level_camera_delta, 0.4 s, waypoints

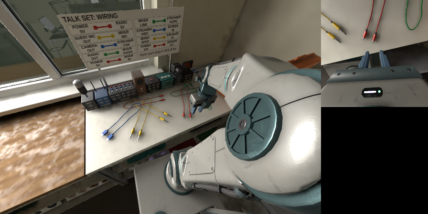R 194 445 363, -2 100 7, 96 0 27, 30. Base. Camera 548, 0 75 66, 100 0 0

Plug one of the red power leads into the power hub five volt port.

R336506517519511505486 B500500500
